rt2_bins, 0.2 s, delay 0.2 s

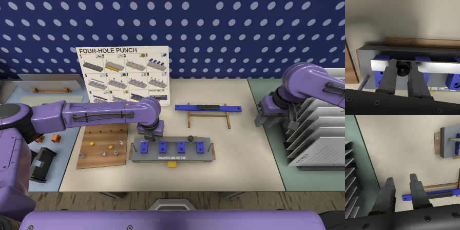R 410 -324 217, 0 0 -100, 0 100 0, 29. L 415 81 76, 0 0 -100, -14 -99 0, 24. Base. Head 0 57. Camera 120 0 717, 54 0 -84, 0 -100 0

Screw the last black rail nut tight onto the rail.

0 128 128 128 128 128 128 174 128 128 128 128 128 39 255 128 128 128 128 128
